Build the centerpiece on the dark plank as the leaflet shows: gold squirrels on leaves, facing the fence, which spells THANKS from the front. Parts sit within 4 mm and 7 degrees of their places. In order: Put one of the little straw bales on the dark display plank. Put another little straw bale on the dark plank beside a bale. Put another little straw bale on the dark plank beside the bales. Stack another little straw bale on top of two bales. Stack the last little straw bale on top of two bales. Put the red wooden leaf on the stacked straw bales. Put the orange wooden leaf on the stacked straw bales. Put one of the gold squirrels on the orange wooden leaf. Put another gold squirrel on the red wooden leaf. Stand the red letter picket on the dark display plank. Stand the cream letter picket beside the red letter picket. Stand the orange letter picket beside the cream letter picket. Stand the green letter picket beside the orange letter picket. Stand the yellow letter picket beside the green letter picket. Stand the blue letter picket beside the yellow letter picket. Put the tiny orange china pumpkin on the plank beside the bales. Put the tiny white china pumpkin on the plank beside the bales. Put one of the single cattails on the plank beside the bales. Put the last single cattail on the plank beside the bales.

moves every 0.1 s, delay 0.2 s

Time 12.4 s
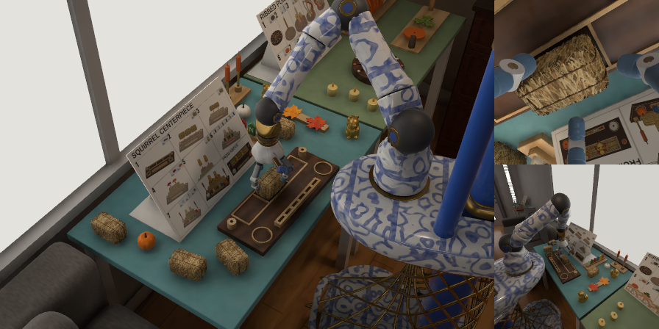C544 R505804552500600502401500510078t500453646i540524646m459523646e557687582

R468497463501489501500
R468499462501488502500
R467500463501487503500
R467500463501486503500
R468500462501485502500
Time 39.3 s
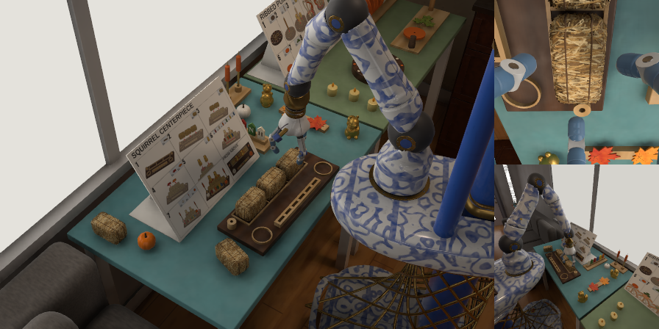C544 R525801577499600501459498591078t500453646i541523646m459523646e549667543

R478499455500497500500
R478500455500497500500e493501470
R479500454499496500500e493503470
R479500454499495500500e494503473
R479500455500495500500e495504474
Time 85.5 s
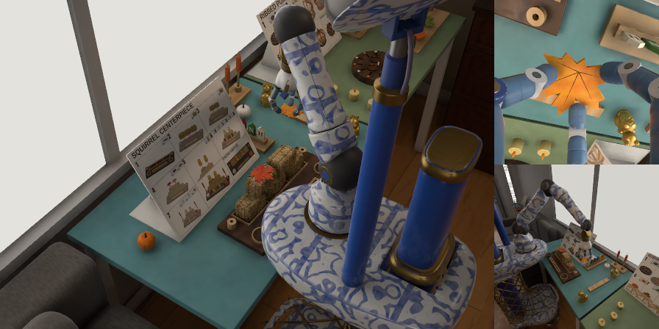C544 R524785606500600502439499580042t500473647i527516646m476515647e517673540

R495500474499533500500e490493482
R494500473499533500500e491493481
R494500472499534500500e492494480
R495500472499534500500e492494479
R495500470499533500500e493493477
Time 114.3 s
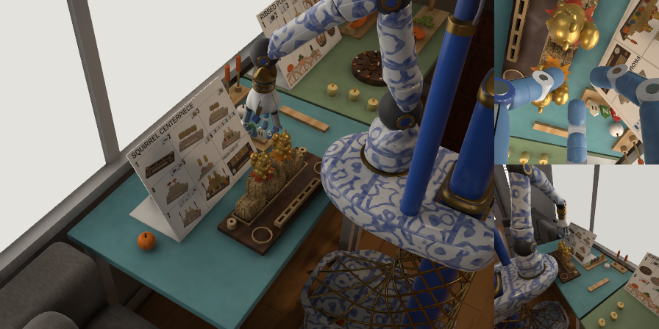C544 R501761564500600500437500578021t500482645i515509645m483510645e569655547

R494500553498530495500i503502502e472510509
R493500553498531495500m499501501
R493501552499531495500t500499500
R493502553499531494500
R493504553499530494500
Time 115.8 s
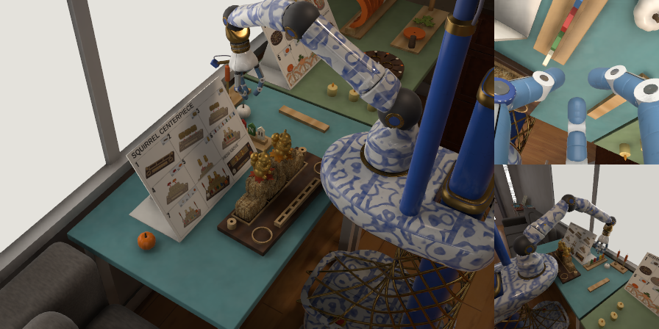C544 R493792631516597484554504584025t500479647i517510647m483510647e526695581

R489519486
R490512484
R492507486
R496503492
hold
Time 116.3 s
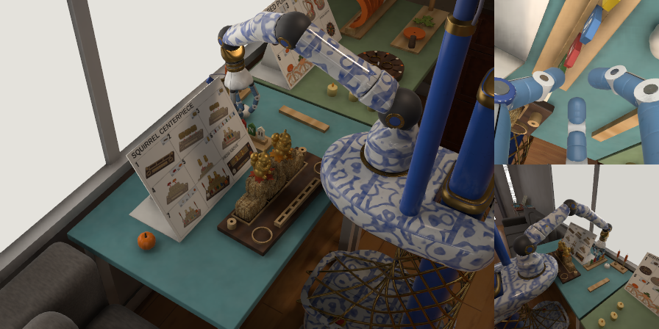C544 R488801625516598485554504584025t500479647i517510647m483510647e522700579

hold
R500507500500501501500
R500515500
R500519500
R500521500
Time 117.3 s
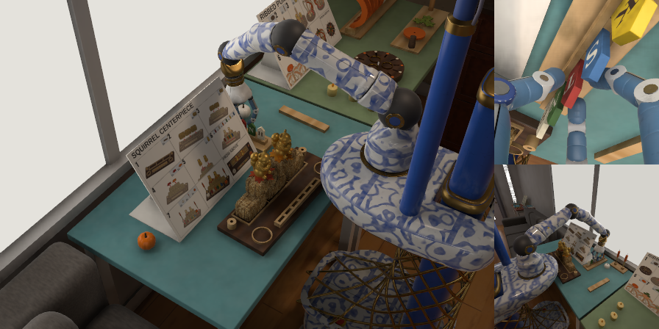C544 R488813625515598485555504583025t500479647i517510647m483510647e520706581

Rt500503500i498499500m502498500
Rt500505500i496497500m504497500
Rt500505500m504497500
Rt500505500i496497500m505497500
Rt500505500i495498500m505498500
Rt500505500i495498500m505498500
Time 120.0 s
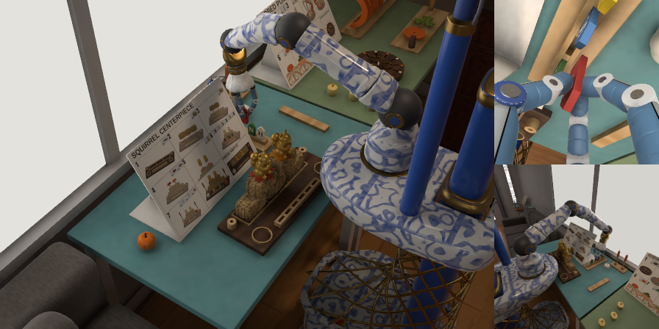C544 R491801628515598484555505583003t500488646i506506644m494506645e523700582

R504461498500499500500e507480489
R505455492500497500500
R508452487500496500500
R512453481500494500500
R515456474500492500500
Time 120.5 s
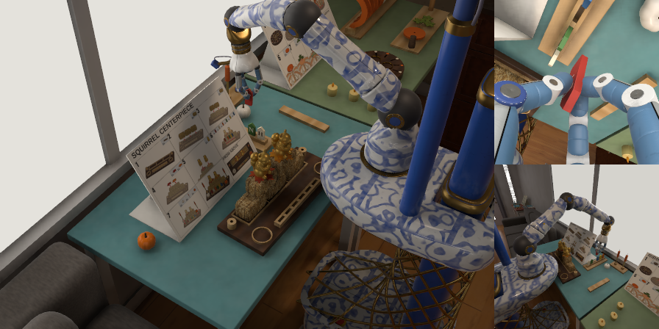C544 R495777625514598486551505586003t500488646i506506644m494506645e529686576

R518461468501489500500
R521466464501486501500
R522473459500482501500
R522480455500480500500
R521486452501478500500
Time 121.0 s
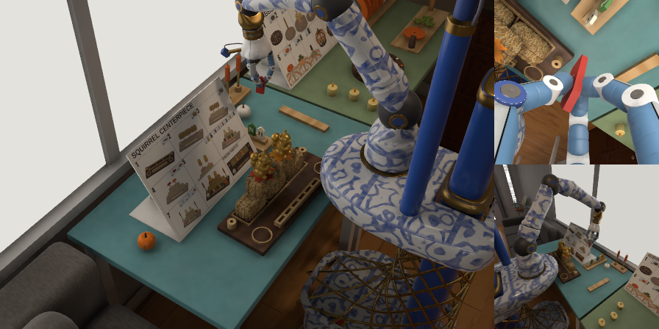C544 R505760609514599490530505595003t500488646i506506644m494506645e546666560

R520490449501476500500
R518495448500475499500
R515498447500474499500
R511500446500474499500
R508502446501474498500
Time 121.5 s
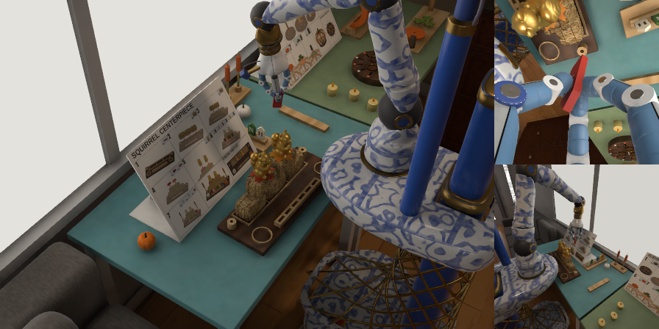C544 R515755581516599499485503599003t500488646i506506644m494506645e569656550

R504506446501475498500
R501509446500476498500
R500515448499478497500
R498521450499480497500
R496527454500483498500
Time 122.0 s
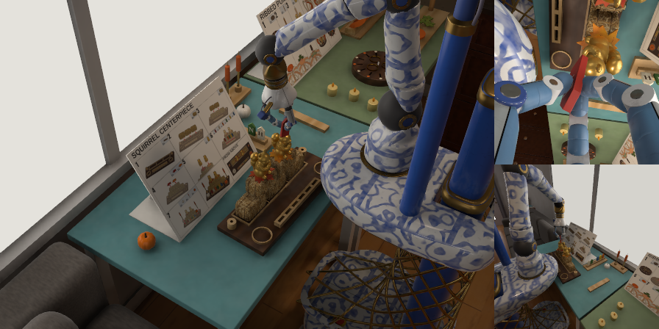C544 R517761549517598510439503579003t500488646i506506644m494506645e574654545

R496533458500486498500
R496540465499489498500
R496545471499492499500
R497549478499494500500
R498550484499496500500e465521478
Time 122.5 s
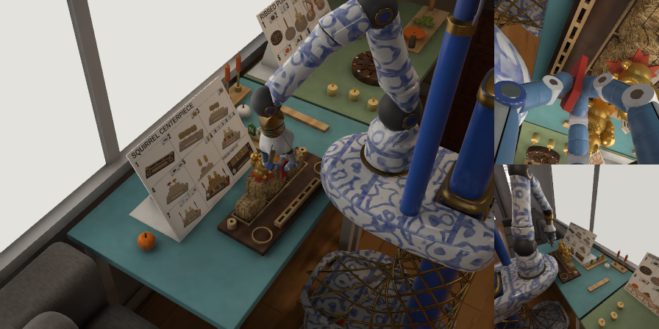C544 R514782529519597515423505564003t500488646i506506644m494506645e558660534

R498549490499498500500
R499545495
R500534498
R500522499
R500511500
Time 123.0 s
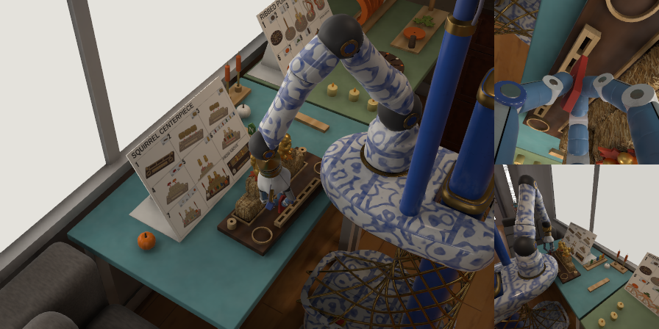C544 R514804525519597515421506561003t500488646i506506644m494506645e541672525

Rt500512494i489491492m511491491
hold
R500500500
hold
R500500500500499500500
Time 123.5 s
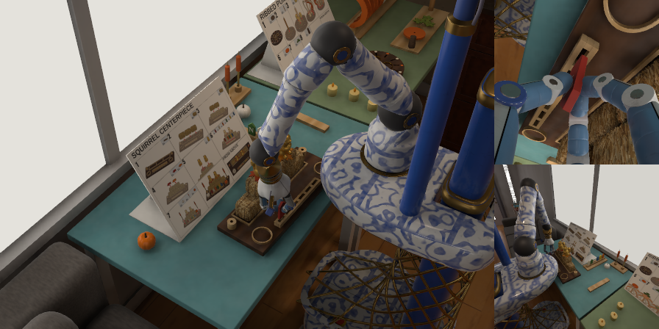C544 R514807525518597515421505561003t500488646i506505644m494505644e539674524

R500501501
R501502501
R501503501
R500503500
R500503500
R500504500
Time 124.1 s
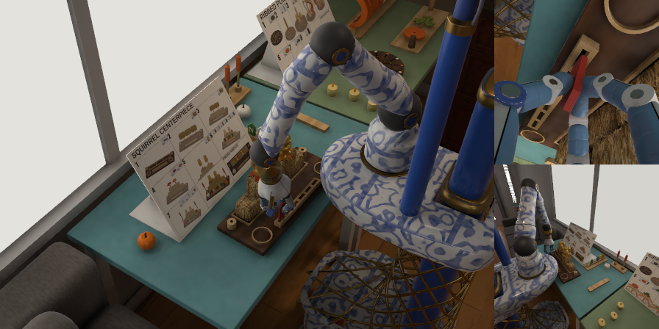C544 R514808525518597515421505561003t500488646i506505644m494505644e538675524

R500505500
R500506500
R500505500
hold
hold
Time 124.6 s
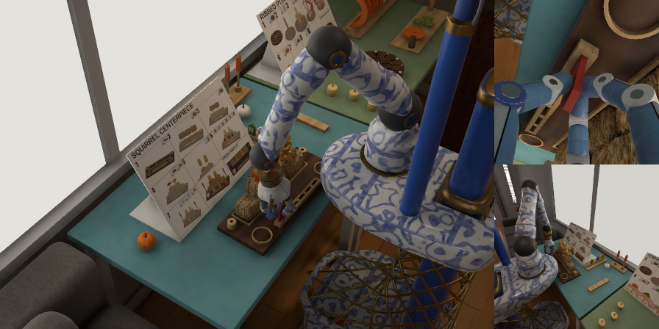C544 R514811525518597515421505561003t500488646i506505644m494505644e536676523

hold
R500503500499500500500
R500506500
hold
R500502500i490492493m510492493
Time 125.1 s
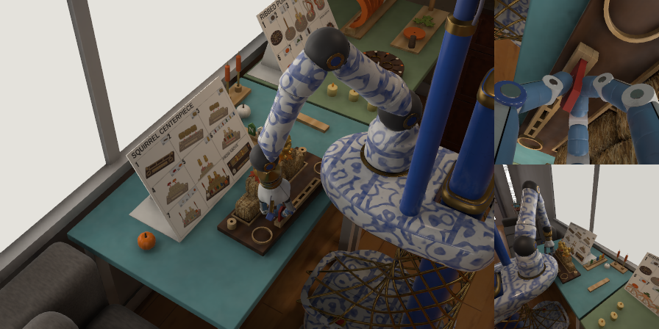C544 R514812525518597514421506561003t500488646i506505644m494505644e535677523

Rt500508496i494495496m506494496
Rt500500499i503500500m497500500
Rt500495500i509503502m490503502
Rt500494500i510504502m489504502
Rt500495501i510504503m489504503
Ri505502501m496502501
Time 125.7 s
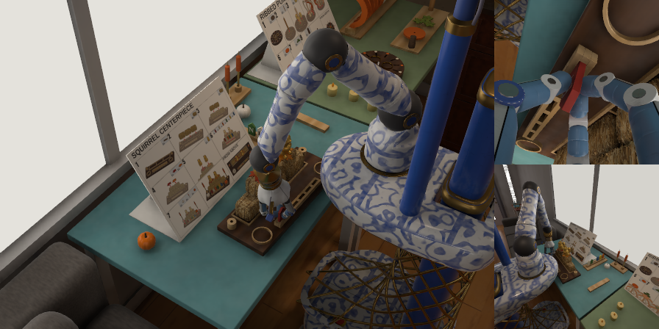C544 R514813525518597514421506561011t500484646i510507645m490507645e535678523

Rt500499500i501500500
Rt500501500i499500500
Rm501500500
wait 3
R501492500
R501485500
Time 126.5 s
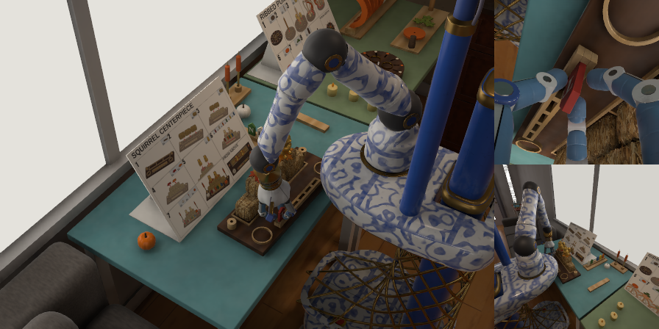C544 R514812525518597514421506561021t500482647i516510647m484510647e535678523

R500482501
R500480501t500498500i502501500m499501500
R500476501500501501500
R502470503500503501500
R504462508499506503500i501500500m499500500
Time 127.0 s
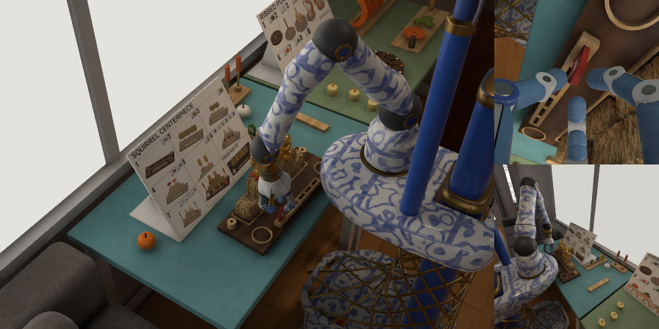C544 R514802525517598514421505561023t500481647i517510647m483510647e542671526

R506456513499510505500
R507455519499515507500
R507457525498517508500
R505460531498517507500
R502464536498518506500
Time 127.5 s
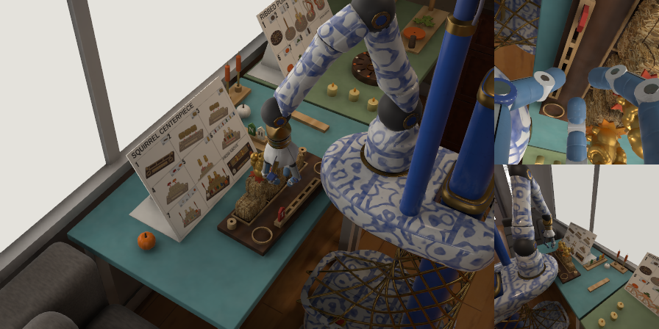C544 R517779534508599507436500577025t500480647i518510647m482510647e566657538

R499470542498518504500
R497476546497517503500
R494484548497518503500
R492492550498518502500
R491499551498518502500
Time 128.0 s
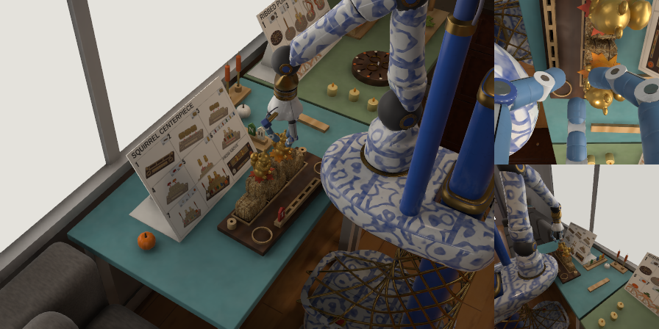C544 R516764557500600499465501594025t500480647i518510647m482510647e581653548

R491506551497519502500
R491511551497519502500
R491516550498518502500
R492520548498517502500
R493524546498517502500
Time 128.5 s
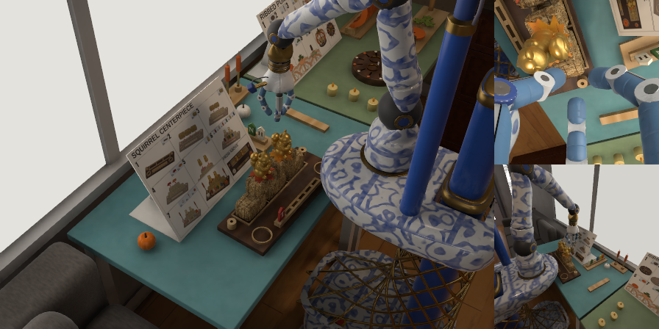C544 R511769587495600493503507600025t500480647i518510647m482510647e567656552

R494527544498518502500
R494529542497518501500
R494532540497519500500
R494534536496520500500
R495534528497517500500
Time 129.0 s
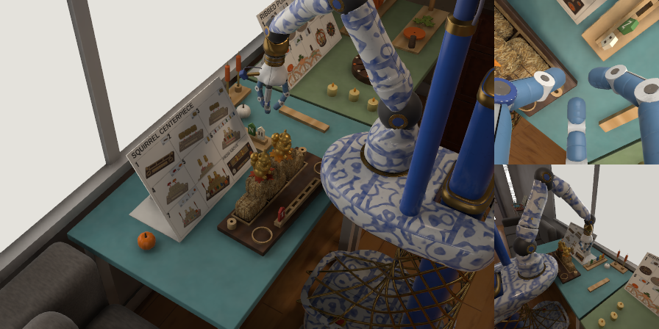C544 R508783608492599490533512593025t500480647i518510647m482510647e547667564

R496533520498514500500e477525520
R496530509499509500500
R495526500499505500500
R494518494
R493511491
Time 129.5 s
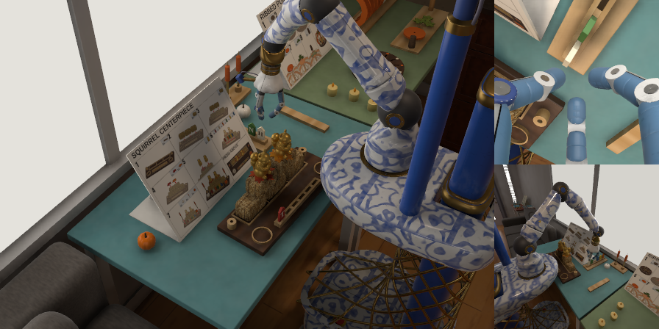C544 R505800617491599486554516583025t500480647i518510647m482510647e535679575

R495505493
hold
hold
hold
R501506499
R501513499501501500500
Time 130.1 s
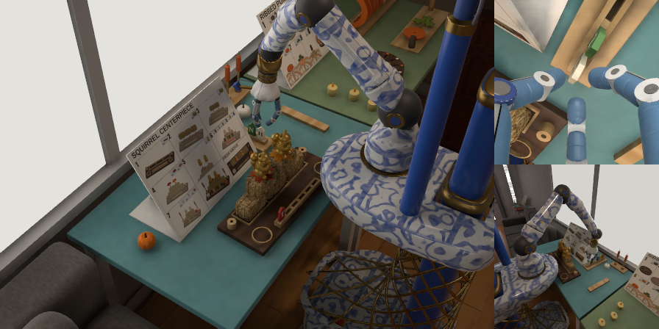C544 R503802615490599487554516583025t500480647i518510647m482510647e534681574

R501517499
R501518500500501500500
R501516500500501500500
R500512500
R500506500
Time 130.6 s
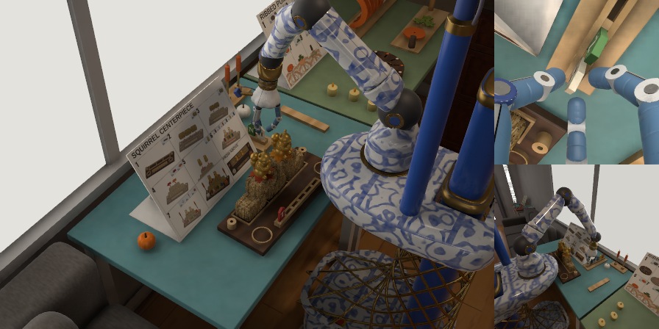C544 R504810615490599487555516582025t500480647i518510647m482510647e531685577

hold
R500500500
Rt500506500i496498500m505497500
hold
Rt500506500i496497500
Rt500506500i495497500m505497500
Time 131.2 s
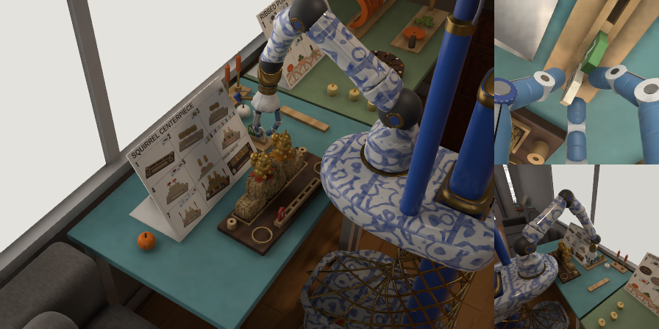C544 R504813615490599488555516582021t500483647i517510647m484509647e530686578

Rt500506500m505497500
Rt500500499i498499500m501500500
Rt500505497i494496497m506496496
Rt500510494i489493493m511492492
Rt500515492i485490489m516490489
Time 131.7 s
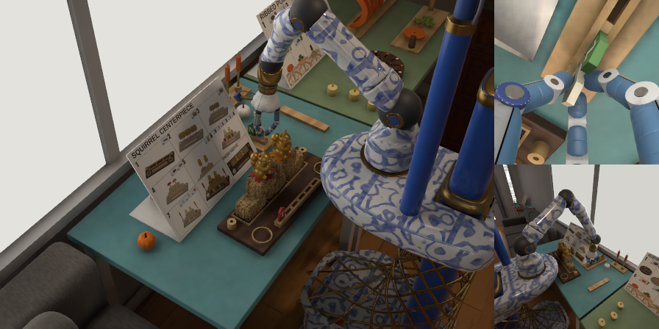C544 R504813614490599488555516582012t500487647i512508647m489508647e530686578

Ri487491491m513491491
R500498500
R500494500m510491493
R500490499
R500487500
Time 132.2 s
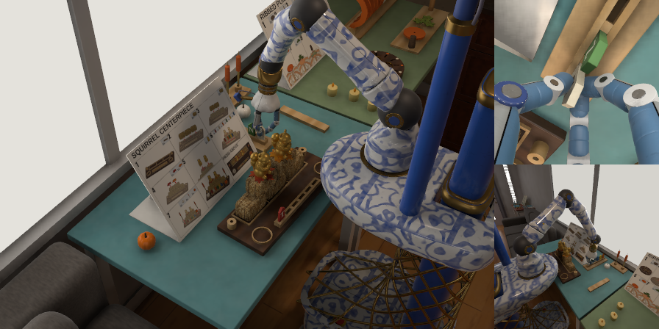C544 R504812615490599488555516582004t500488646i506506644m494507644e531686578

R500487500
R500488500
R500491500
hold
hold
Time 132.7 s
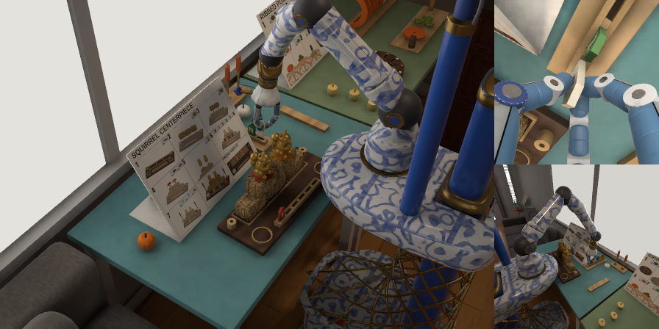C544 R504806614490599488555516582003t500488646i506506644m494506644e533682575

hold
R504496505
R508490510
R508482508500498499500
R507476502501495499500
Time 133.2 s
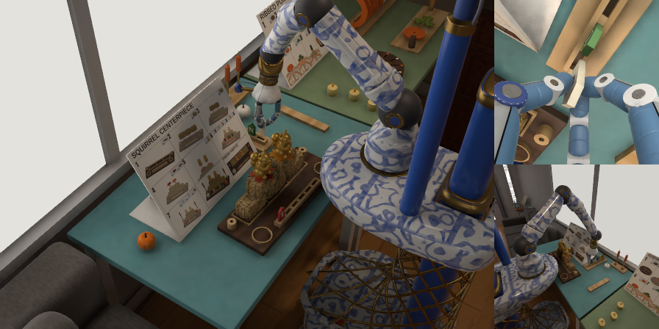C544 R505803617490599488555516582003t500488646i506506644m494506644e534681576

R507470493501490498500
R510467485501485496500
R513465476501481495500
R516464470501478494500
R518466466501478494500
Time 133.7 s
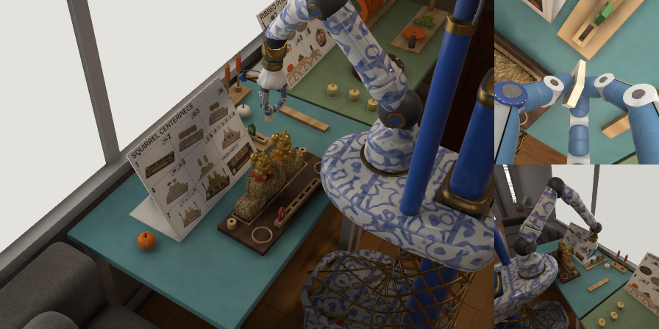C544 R511787611497599489536512593003t500488646i506506644m494506644e543670566

R519468464500479494500
R520470462499480494500
R520472460498480494500
R519476457497479494500
R517480455496479494500
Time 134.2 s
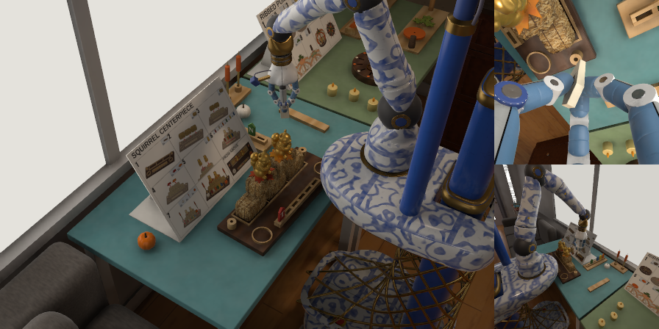C544 R522769591511599491498509600003t500488646i506506644m494506644e562658553

R513487452496479494500
R508496450496479496500
R502507449497481499500
R497515451497482502500
R493523454497483503500
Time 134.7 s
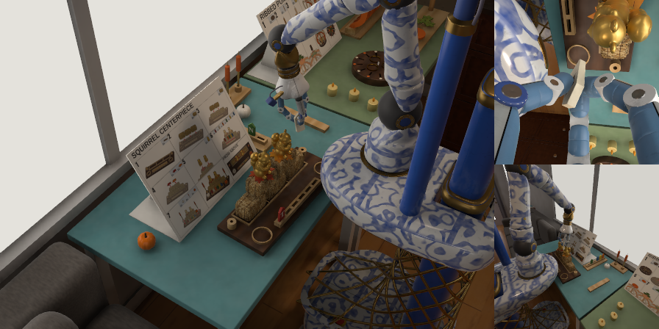C544 R527765565520598493461515591003t500488646i506506644m494506644e575654548

R491529456497483505500
R490533460497483507500
R492537464498483507500
R493541469498485507500
R493544474498486507500e466515483
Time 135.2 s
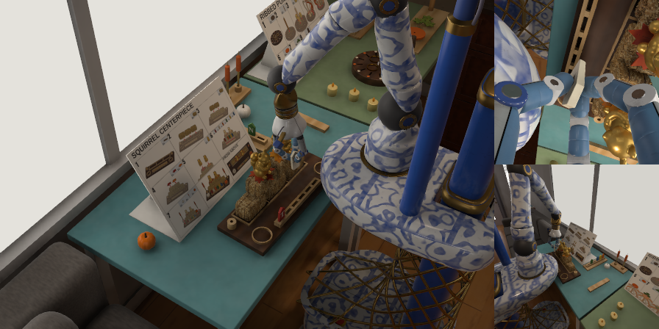C544 R523782542514599495432513572003t500488646i506506644m494506644e565657542

R495544483498490505500
R497541489499494504500
R499532495499497502500
R500521498499499501500t500512494
R500511500
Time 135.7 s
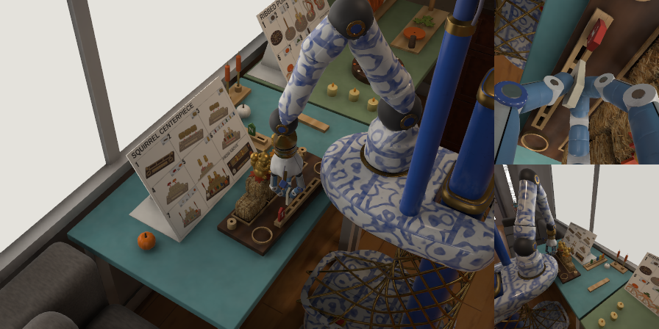C544 R520804533508600496420509560003t500488646i506506644m494506644e546666536

hold
hold
hold
R500502499500499501500
R500503499500499502500
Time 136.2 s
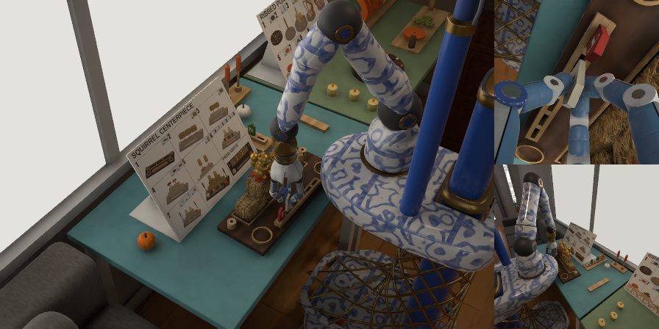C544 R520806533507600495420509560003t500488646i506506644m494506644e543668536

R500503500
R500503500
R500504500
R501505500
R501505500
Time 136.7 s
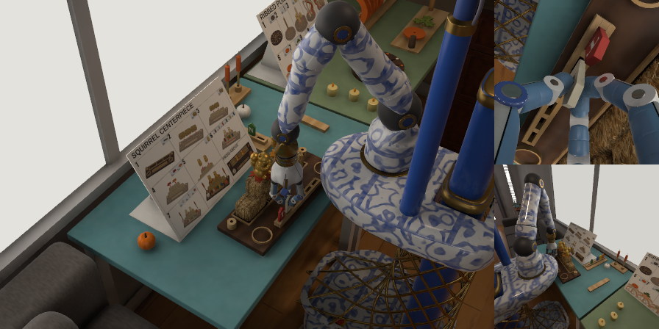C544 R520808533506600495420507559003t500488646i506506644m494506644e542669536

R500505500
R499504500
R500501500
hold
hold
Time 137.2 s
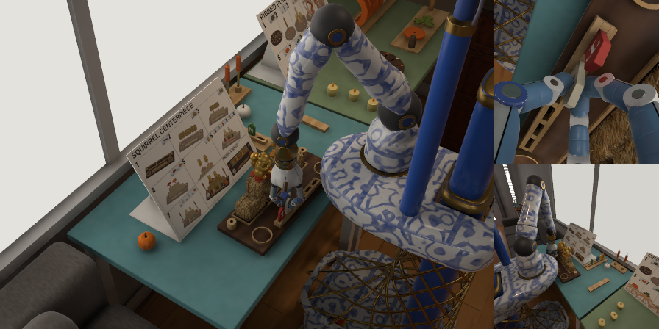C544 R520811533506600495420507559003t500488646i506506644m494506644e539670537

R500504500501501500500
R500507500
R500505500
R500502501t500509496i492494495m508493495
Rt500503499i497498499m503498499
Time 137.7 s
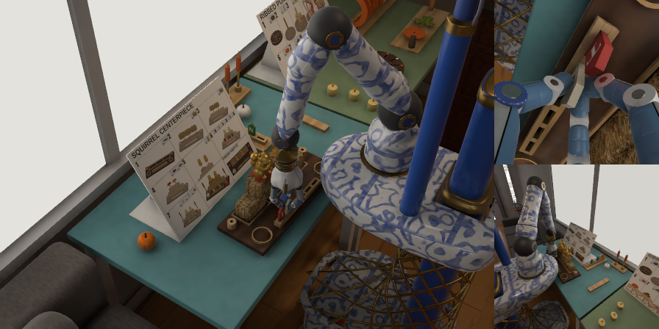C544 R520812533506600496420507560003t500488646i506506644m494506644e538672536

R500501500t500499500i501500500m499500500
Rt500499500i501501500m499501500
Rt500498500i502501500m498501500
Rt500498500i502501500m498501500
Rt500497500i502501500m497502500
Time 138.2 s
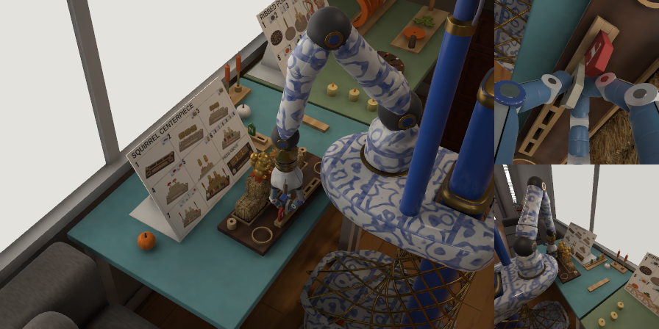C544 R520813533506600496420507560008t500486647i508508644m493508644e538672536

Rm497501500
Rt500498500i504501501m496501501
Rt500498500i505501502m495500502
Ri505501502m495500502
hold
Ri502500501
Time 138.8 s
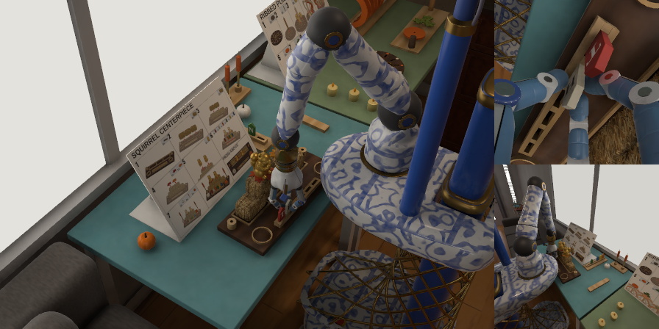C544 R520813533506600496420507560016t500482647i513509646m488509646e538672536

Rm498501500
Ri501500500
R500498500
R500492500
R500486500t500498500i502501500m498501500
R500481500
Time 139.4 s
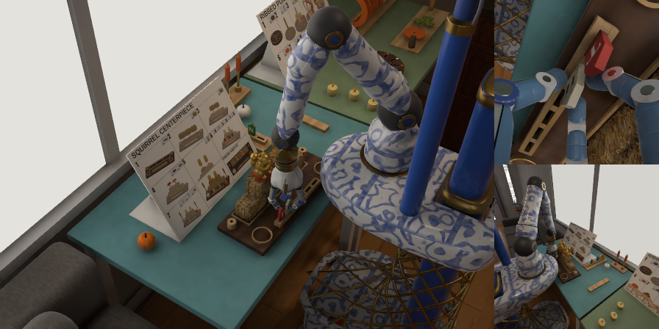C544 R520811533505600496420507560021t500482647i515509646m484510646e539671536

R500478501i502501500
R500472502500501500500
R500465504500503500500
R500458510500506501500
R499453516499509501500
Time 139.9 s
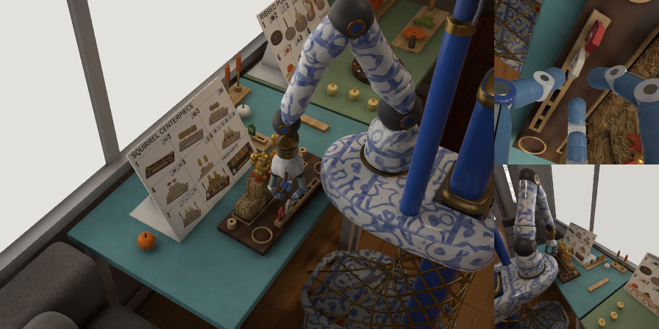C544 R520797534505600496421506561025t500480647i517510646m482510646e554662537

R498453523498511502500
R496456528498513502500
R493460534498515501500
R490465539498515500500
R487471543499514499500
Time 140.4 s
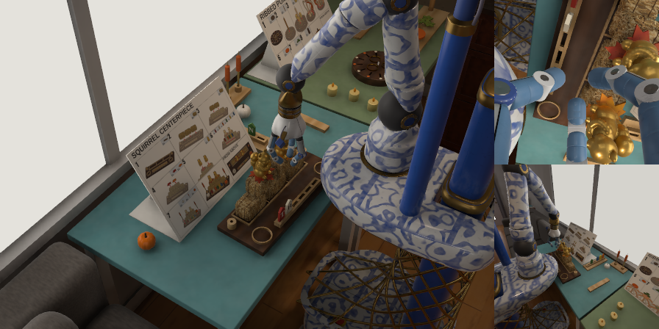C544 R518772547499600491437507577025t500480647i518510646m482510646e577654546

R485476545499513498500
R483481547499513497500
R481486549499512497500
R479491550499511498500
R479494550499511498500
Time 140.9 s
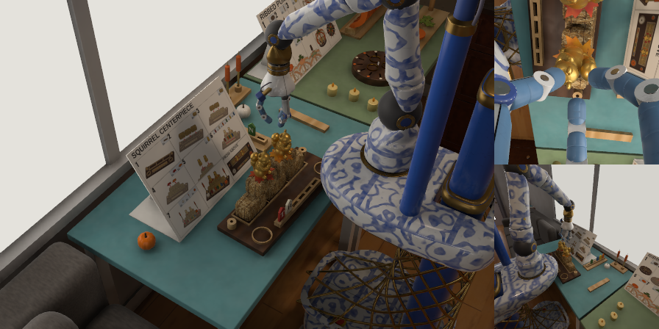C544 R510759572500599487458511590025t500480647i518510646m482510646e572655549

R480496550499512499500
R480499550499512500500
R480501550498512500500e462519517
R479503549498512500500
R478506548498513500500
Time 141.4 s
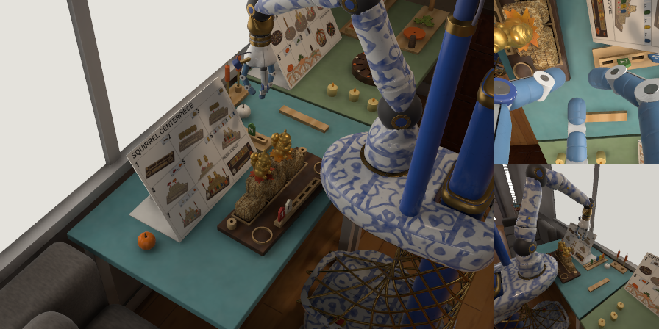C544 R499757600500599484480516597025t500480647i518510646m482510646e551663557

R479508548498514501500
R477511547498514501500
R475515545498514500500
R473521541498515498500
R472526536500517498500
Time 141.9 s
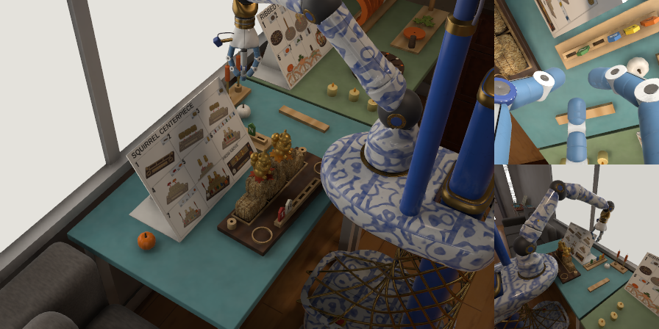C544 R485763628496598479508521597025t500480647i518510646m482510646e534681575

R471533527503519497500
R471539518506520496500
R473545510508520497500
R477548503509519498500
R484546499509515499500
